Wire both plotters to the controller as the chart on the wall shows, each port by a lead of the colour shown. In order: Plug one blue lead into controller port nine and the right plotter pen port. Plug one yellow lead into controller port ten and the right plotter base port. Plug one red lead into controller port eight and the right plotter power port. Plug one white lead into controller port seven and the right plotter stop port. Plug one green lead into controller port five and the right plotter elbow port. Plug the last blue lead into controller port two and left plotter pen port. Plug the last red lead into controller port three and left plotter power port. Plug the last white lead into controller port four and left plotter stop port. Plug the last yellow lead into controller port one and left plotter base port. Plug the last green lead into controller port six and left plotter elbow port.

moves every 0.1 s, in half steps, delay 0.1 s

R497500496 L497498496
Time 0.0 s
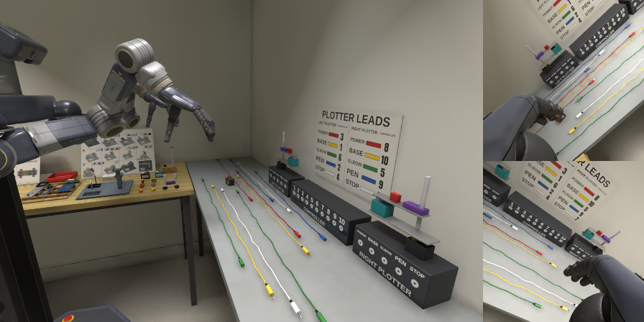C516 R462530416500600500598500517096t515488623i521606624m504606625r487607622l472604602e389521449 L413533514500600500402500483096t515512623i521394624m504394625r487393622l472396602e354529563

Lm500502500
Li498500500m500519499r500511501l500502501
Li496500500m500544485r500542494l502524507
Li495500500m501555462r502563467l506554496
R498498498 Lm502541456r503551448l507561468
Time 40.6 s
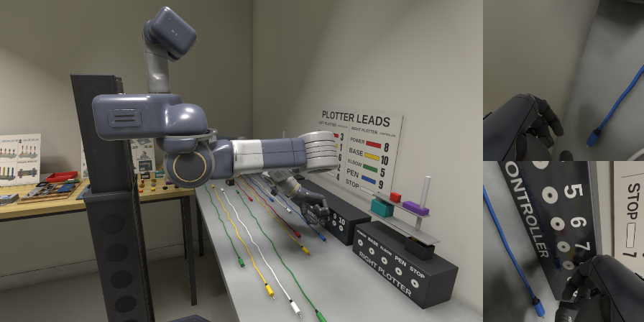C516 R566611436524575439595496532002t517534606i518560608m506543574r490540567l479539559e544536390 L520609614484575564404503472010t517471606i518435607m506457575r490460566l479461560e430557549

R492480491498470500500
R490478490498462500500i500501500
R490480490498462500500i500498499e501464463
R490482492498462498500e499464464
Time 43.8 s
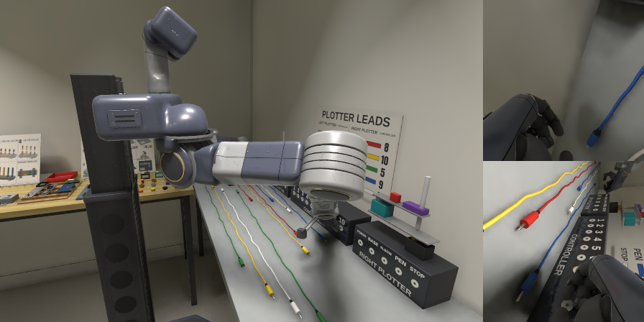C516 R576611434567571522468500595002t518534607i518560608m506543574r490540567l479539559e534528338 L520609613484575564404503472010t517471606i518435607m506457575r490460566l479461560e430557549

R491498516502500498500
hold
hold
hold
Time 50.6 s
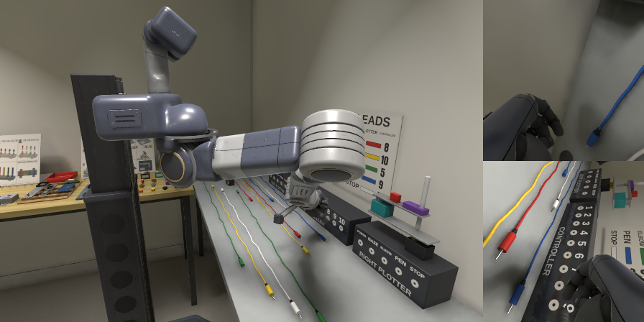C516 R568603432570571506492499600002t517534606i518560608m506543574r490540567l479539560e532521338 L520609614484575564404503472010t517471606i518435607m506457575r490460566l479461560e430557549

R524522495500470500500
R532526496500484500500
R534526495500496500500
R520516498
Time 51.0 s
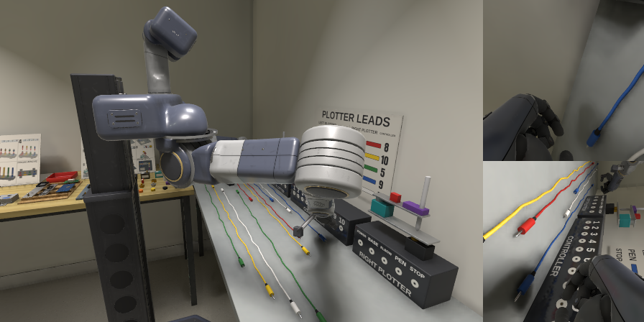C516 R573608431567571522469500595002t517534606i518560608m506543574r490540567l479539560e531527334 L520609613484575564404503472010t517471606i518435607m506457575r490460566l479461560e430557549

hold
hold
hold
hold
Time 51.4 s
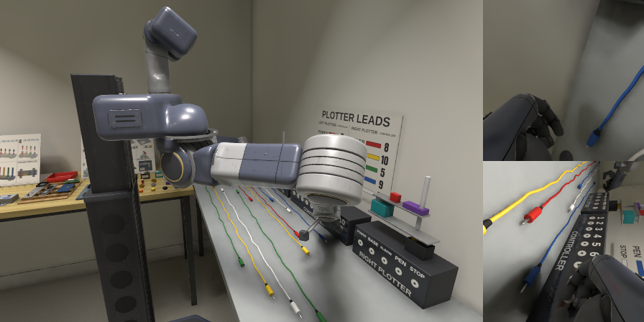C516 R577611431567571523468500595002t517534606i518560608m506543574r490540567l479539560e532530335 L520609614484575564404503472010t517471606i518435607m506457575r490460566l479461560e430557549

R492516510500502500500
R486532521500504500500
R487538519
R490536510
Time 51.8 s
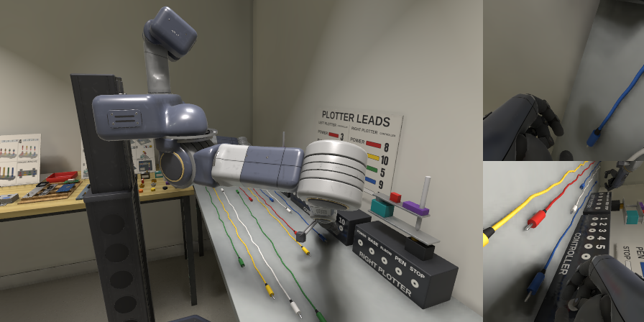C516 R576614434567571521470500595002t517534606i518560608m506543574r490540567l479539560e533533337 L520609613484575564404503472010t517471606i518435607m506457575r490460566l479461560e430557549

R492528502
R496518499
R495508497
R491500494
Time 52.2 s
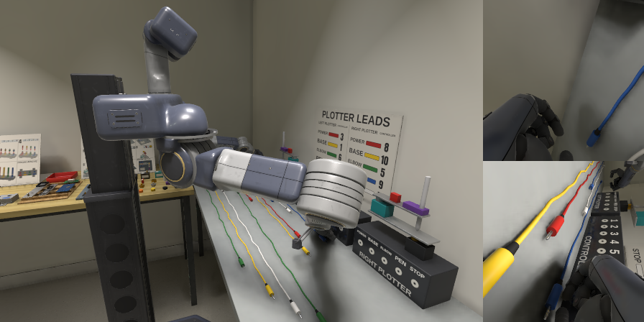C516 R574621435567571521470500595002t517534606i518560608m506543574r490540567l479539560e534540337 L520609613484575564404503472010t517471606i518435607m506457575r490460566l479461560e430557549

R482498491
R476498490
R470498492
R474498491
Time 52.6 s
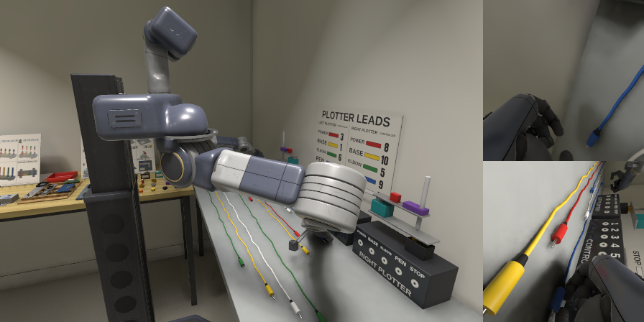C516 R571621434567571521470500595002t517534606i518560608m506543574r490540567l479539560e532541335 L520609614484575564404503472010t517471606i518435607m506457575r490460566l479461560e430557549

R487488496
R500474500
R497462496
R487458494500502500500
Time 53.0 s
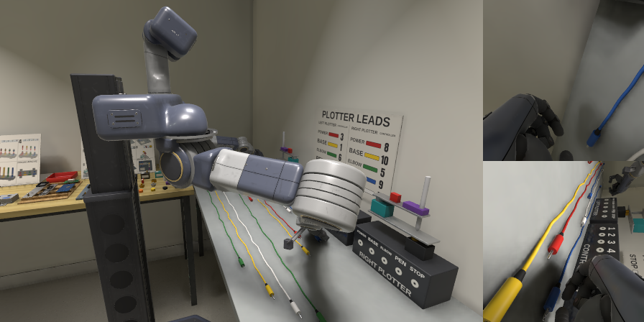C516 R568618433568571521470500595002t517534606i518560608m506543574r490540567l479539560e531538334 L520609613484575564404503472010t517471606i518435607m506457575r490460566l479461560e430557549

R485468497500510500500
R485482499500520500500
R490492500502528502500e512496518
R494496499502532502500e514504522
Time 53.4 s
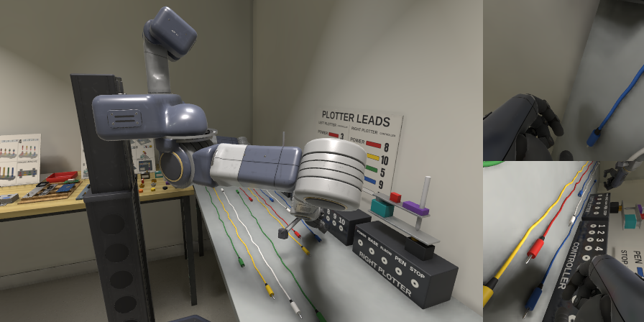C516 R566612433569571517475500597002t517534606i518560608m506543574r490540567l479539560e532531335 L520609613484575564404503472010t517471606i518435607m506457575r490460566l479461560e430557549

R496496499502534500500
R494496499502534500500
R496496499500536502500
R496498499500536502500
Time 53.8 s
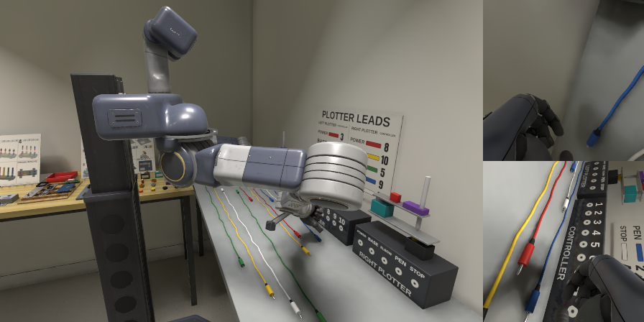C516 R565611432570571501500498600002t517534606i518560608m506543574r490540567l479539560e535534339 L520609614484575564404503472010t517471606i518435607m506457575r490460566l479461560e430557549

R496498499502534500500e519522535
R496496499502534500500
R496496499500534500500
R496496499500534500500
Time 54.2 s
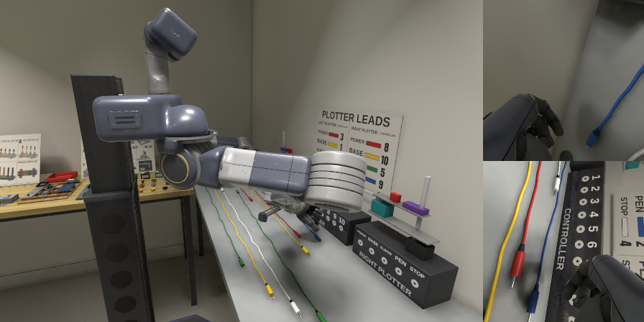C516 R564611431567572481530497595002t517534606i518560608m506543574r490540567l479539560e539539347 L520610614484576564404503472010t517471606i518435607m506457575r490460566l479461560e430557549

R496496499502534500500
R496498499502534502500
R498498500500536502500
R502500500500536500500e509524547
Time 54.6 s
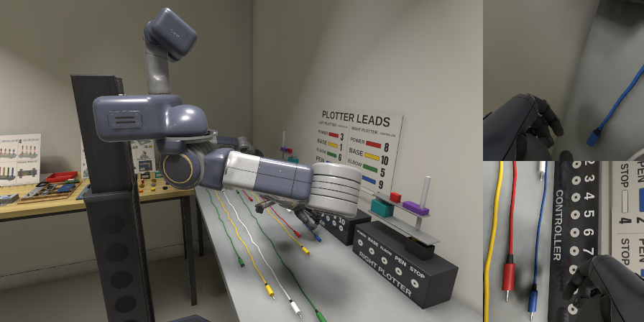C516 R563610431559573465554496584002t517534606i518560608m506543574r490540567l479539560e541546355 L520609614484575564404503472010t517471606i518435607m506457575r490460566l479461560e430557549

R502502500502534500500
R502502500502534500500
R502500500500534502500
R502500500500534502500
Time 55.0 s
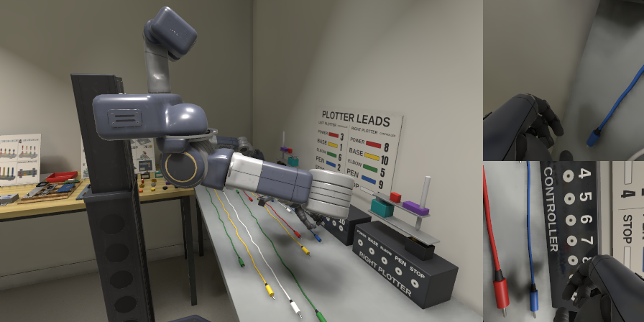C516 R563611431547574452575496566002t517534606i518560608m506543574r490540567l479539560e542552365 L520610614484575564404503472010t517471606i518435607m506457575r490460566l479461560e430557549

R504502499502534500500e500516543
R504502499502534500500
R504502499502534500500
R502502500500532500500
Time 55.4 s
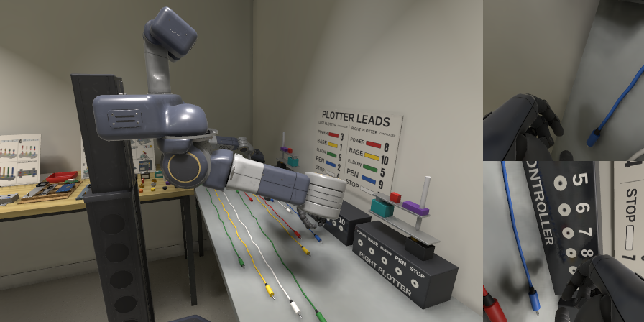C516 R564611431532575442590496544002t517534606i518560608m506543574r490540567l479539560e542556374 L520610614484575564404503472010t517471606i518435607m506457575r490460566l479461560e430557549

R502500500500520500500
R500500498
hold
hold
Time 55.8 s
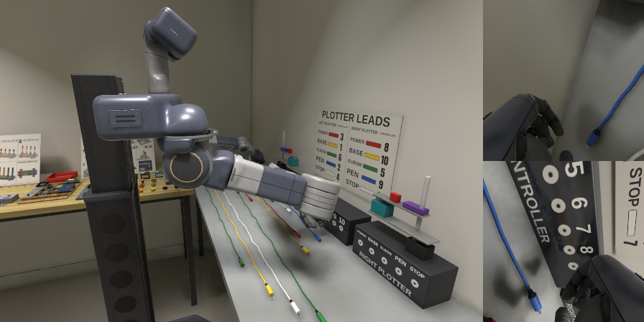C516 R564611431522575438596496529002t517534606i518560608m506543574r490540567l479539560e541559379 L520610614484575564404503472010t517471606i518435607m506457575r490460566l479461560e430557549

R502514498500504500500t500495500i500504500 L502514500
R504528499500508500500i499505500 L504532501500502500500
R504534499500510500500 L504540501
R502532500502510500500e494512513 L504536499502504498500
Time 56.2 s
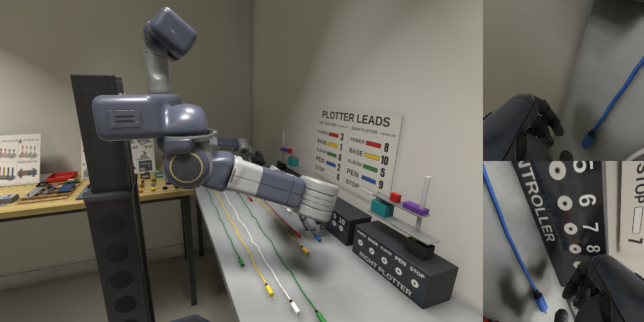C516 R564615431520575437596497526007t517531606i518563608m506543574r490540567l479539560e541561380 L521613614484576564404503473010t517471606i518435607m506457575r490460566l479461560e431559549

R500526498502508500500 L502530498
R497522496 L498526498
R498518498 L500520498
R500512498 L500514498500500500500
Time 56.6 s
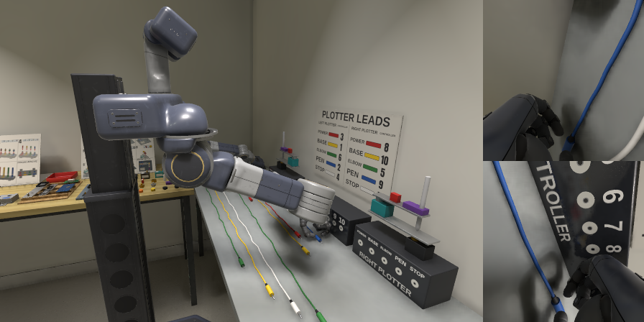C516 R564621431516575436598496521009t517530606i517565608m506543574r490540567l479539560e539564382 L521621614486575564403504475010t517471606i518435607m506457575r490460566l479461560e432563547

R500506498
hold
hold
Rt501504501i501495500 Lt501496501i500505501
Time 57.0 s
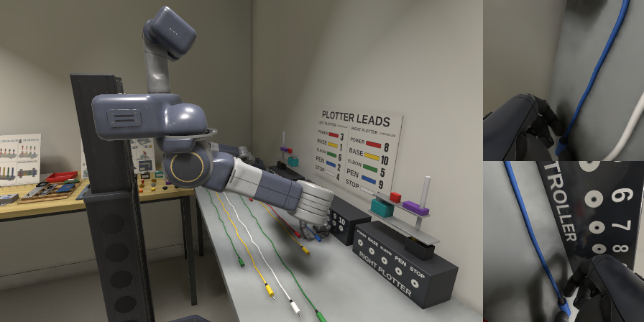C516 R564623431516576437598496521009t517530606i517565608m506543574r490540567l479539560e539565382 L521623614486575564403504475009t516470606i518435607m506457575r490460566l479461560e433564547

hold
Ri501495500
Rt501502500i501495500 L498502498t501497500i501506500
Rt501502500i501495500
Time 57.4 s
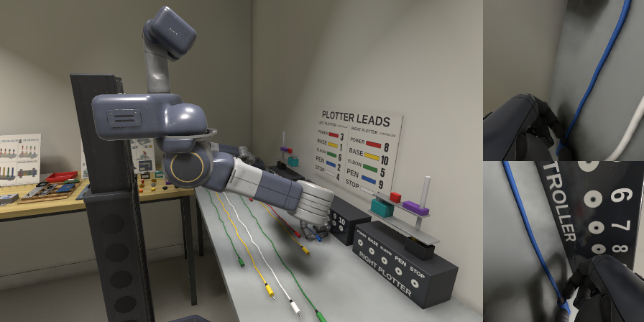C516 R564622431517576437598496521004t517533606i518561608m506543574r490540567l479539560e539564382 L522622614486575564403504475004t517467607i518439609m506457574r490460566l479461560e433564547

Ri501495500 Li501506500
Ri500495500 Lt501500499i501504498
Rt501502498i500496498m500500499r500500499l500500499 Lt501491494i502511493m500500497r500500498l500500498
Rt502510494i502490493m500500497r500500497l500500497 Lt502484490i503516488r500500497l501500497
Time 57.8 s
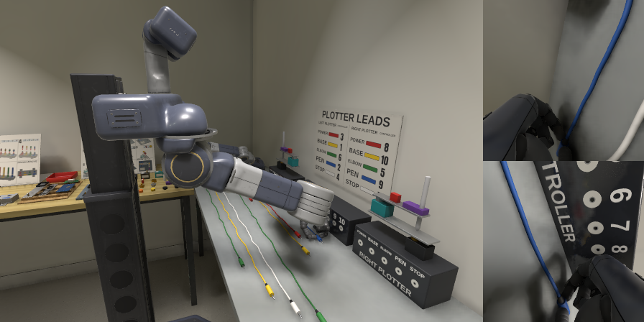C516 R565622431517576437598496521001t517534607i518558608m506543574r490540567l479539560e539564382 L522622614487575564403504475001t517466606i519443608m506457574r490460566l479461560e433564547

Rt503517489i504484488 Lt503481489i504518488m500500497
R496500499t503519489i504483488m500500497r500500497l501500497 L497498496t503480489i504519488m500500497r500500497l501499497
R496492499t503520489i504481488m500500497r500500497l501501498 L497490496m500500497r500500497
R496480499m500500497r500500497l501501498 L497478496504500501500t503480488i504519487m500500497r500500497l500500498
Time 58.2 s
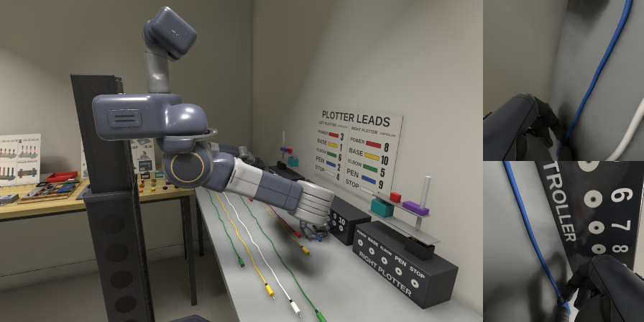C516 R564623431516576437598496521001t517535606i518557607m506543571r490540564l479539557e539565382 L522622614486575564403504475001t517465606i519443608m506457571r490460563l479461557e433564547

R496468501t501516491i503485491m500500497r500500497l500500498 L497466494511500502500t502484490i503516489m500500497r500500497l500500498
R494460503t501512493i502489493m500500497r500500497l500500498 L496458489513500504500t501488493i502512492m500500497l500500498e493490504
R491456508t501509495i502491495m500500497l500500498 L497454484515500505500t501491495i502510494m500500497r500499497l500499498e493490504
R492456510m500500497r500501497l500501498 L497456482515498503500m500500497l500499498e494494501
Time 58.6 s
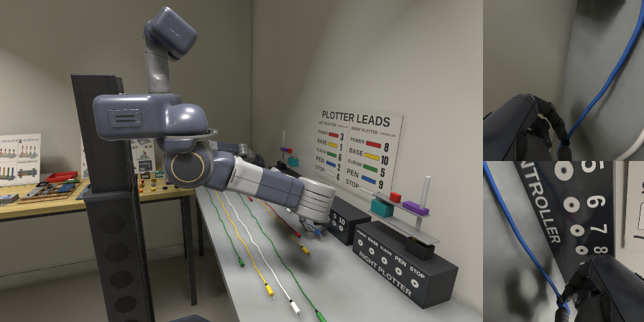C516 R563615432516576437598496521001t518535607i518557608m506543567r490540560l479540554e540562382 L521615613485570570403504475000t517465606i522444608m506457566r490460559l479460553e431563547

R492460510m500500497l500501498 L497460482513498502500l500499498
R493472505 L497472486509500502500m500499498r499499499
R496488501m500501498r500501499l500501498 L498486492
hold
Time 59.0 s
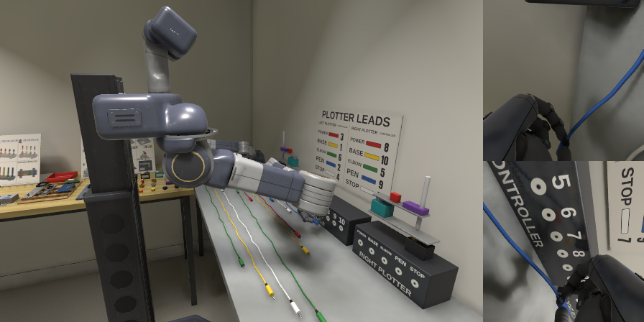C516 R562608434517576437598496521000t518535606i519557608m506543564r490541557l478541552e541559384 L521608610483564575403504475000t517465606i520443609m506456564r490459557l478459551e429562547

L500498498t502491496m500499499r500499499l500499499
Rm500501500r499501499
L487496494
L465492487
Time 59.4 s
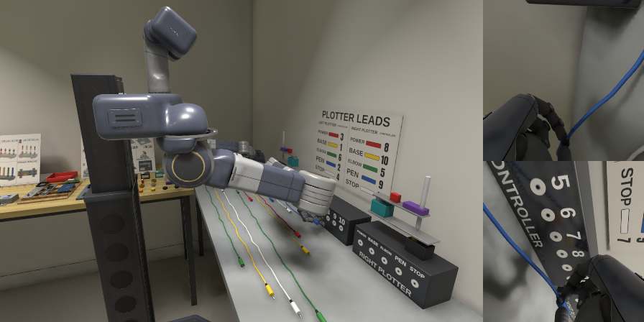C516 R562608434516576437598496521001t518535606i519557608m506545563r490542556l478542550e541559384 L521608610483564575403504475001t517465606i520443608m506455562r490458556l478458551e429562547

L443492479498500500500
L431496471490500500500
R498498498 L430512465482500500500t503490495r500499500e436486486
L439532459477502498500t503488493i501512492e444488484
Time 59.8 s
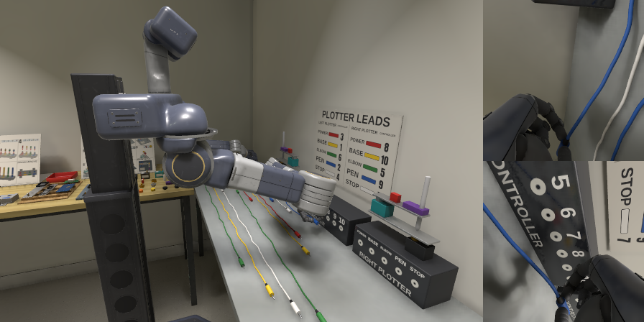C516 R562608434516576437598496521001t518535606i519557608m506545563r490542556l478542550e541559384 L508607605483568572403503475001t517465606i520443608m506455562r490458556l478458550e417562545

L456546464479502498500t503486492i501514491
L475552476485500499500t503484491i502516489
L487546486492500500500i501515490
L495534493496500501500t502489494i500511493r500499499
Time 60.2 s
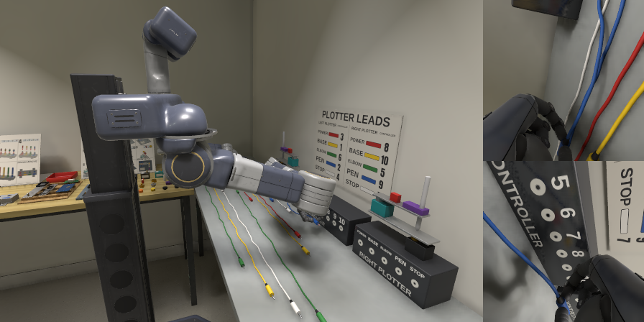C516 R562608434516576437598496521001t518535606i519557608m506545563r490542556l478542550e541559384 L500618598485577562403501476002t518466606i520444608m506455562r490457556l478458550e408563541

L497520496t501490495i501509494
Li502509495
L498506498t503488494i503511493
L498506500t504487493i503513492
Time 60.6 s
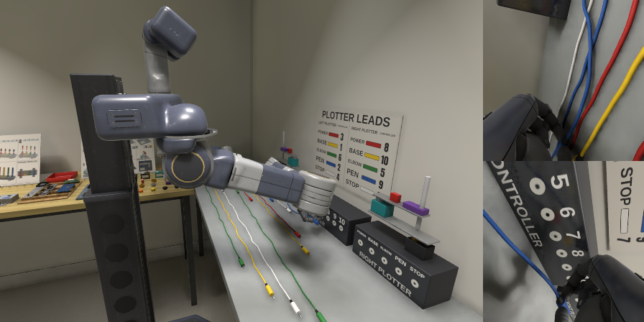C516 R562608434516576437598496521001t518535606i519557608m506545563r490542556l478542550e541559384 L500621598485577562403500476001t517465606i519443609m506455562r490456555l478458550e408565540

Lt504486492i501515489
Lt503483490i499517488
Lt504481489i504520486
Lt504480488i504521485
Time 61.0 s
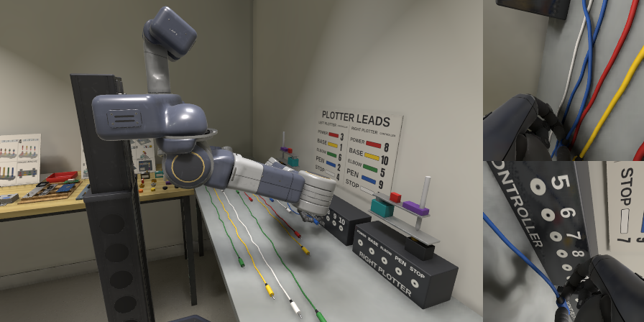C516 R562608434516576437598496521001t518535606i519557608m506545563r490542556l478542550e541559384 L500622598485577561403500476001t516465606i519443609m506455562r490456555l478458550e408565540

Li505520486m500500501r500500501l500500501
Lt504488494i503512491m500501504r500502502l501501503
Lt503499499i500500497m500502508r500503506l501503504
Lt503506502i499493498m500499508r500501506l500502505
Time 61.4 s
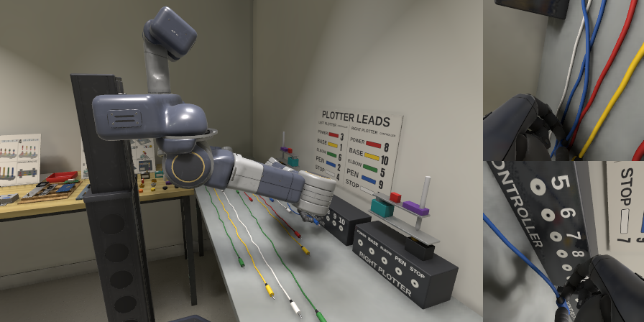C516 R562608434516576437598496521001t518535606i519557608m506545563r490542556l478542550e541559384 L500622598484577561403500476000t514465606i518443609m506456565r490458557l478459552e409565540

Lt503507501i499492499m500500508r500501505l500501504
Lt503508502i499493500r500500502
Lt504506501i500498500r500500502l500500502
Lr500500502
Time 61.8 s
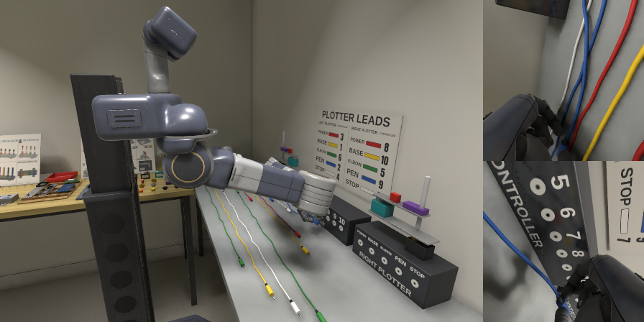C516 R562608434516576437598496521001t518535606i519557608m506545563r490542556l478542550e541559384 L500621598484577561403500476010t515471606i517435608m506456574r490459563l478460557e408565540

L496500501l500500502
L496492501t505501501r500500502
L498482500498500498500l501500501
L498470502491500494500r500501501
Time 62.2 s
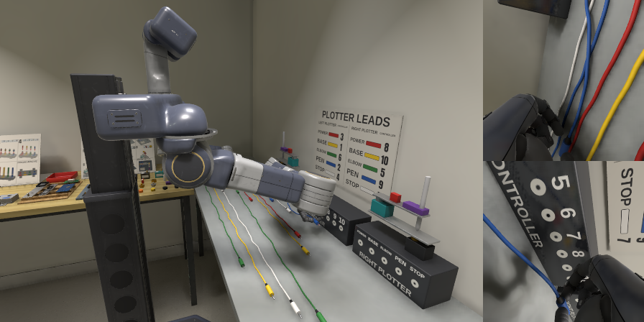C516 R562608434516576437598496521001t518535606i519557608m506545563r490542556l478542550e541559384 L499621598484578561403499476013t519473607i518435607m506456574r490459565l478460559e408564540

L496462503484500491500t499498499l501501501
L496462503482500489500t497497499
L497468505486500491500e496456511
L498482502493500495500e500470508
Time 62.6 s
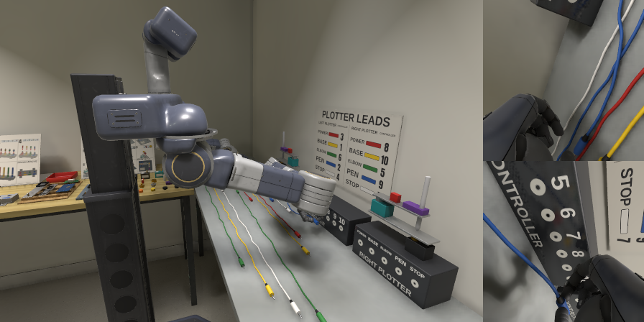C516 R562608434516576437598496521001t518535606i519557608m506545563r490542556l478542550e541559384 L499614599490585551403503475011t519471606i518435607m506456574r490460566l479461560e406556542

Le503492504
hold
hold
L500508500
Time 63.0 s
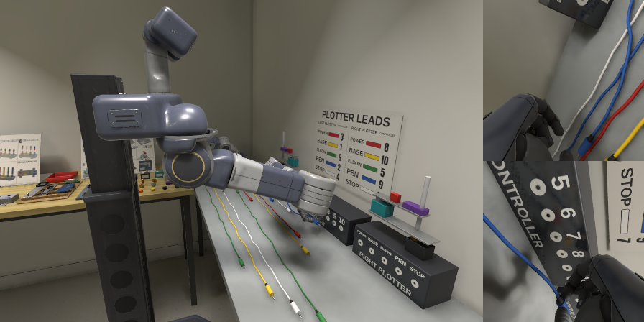C516 R562608434516576437598496521001t518535606i519557608m506545563r490542556l478542550e541559384 L499613599490586550403504475010t518471606i518435607m506456574r490460566l479461560e406553543

L501516504500498500500
L501520504500494500500
L501520504500494500500
L500520502500494500500
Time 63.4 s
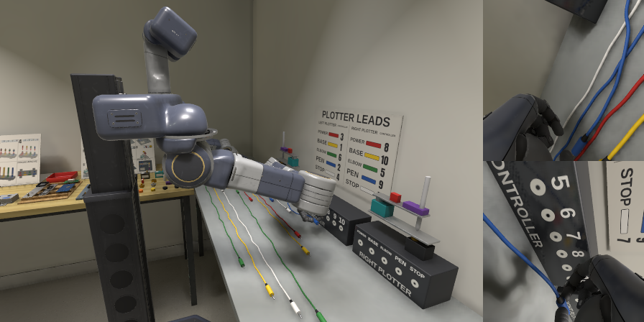C516 R562608434516576437598496521001t518535606i519557608m506545563r490542556l478542550e541559384 L499617600489586549404503473010t518471606i518435607m506456574r490460566l479461560e407555543

L500520500500494500500
L502518500500494500500
L506514501
L513508504500498500500
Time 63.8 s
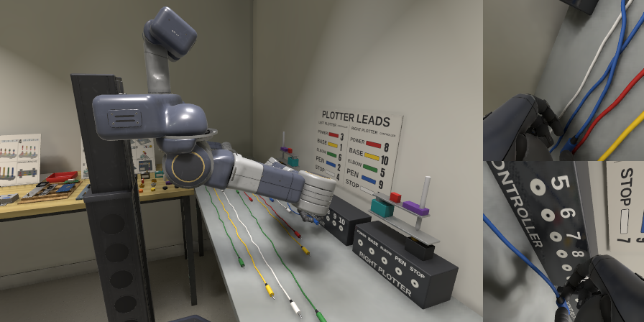C516 R562608434516576437598496521001t518535606i519557608m506545563r490542556l478542550e541559384 L500621601487587548405503469010t518471606i518435607m506456574r490460566l479461560e410560543

L517504503
L513508502
L506510501
hold
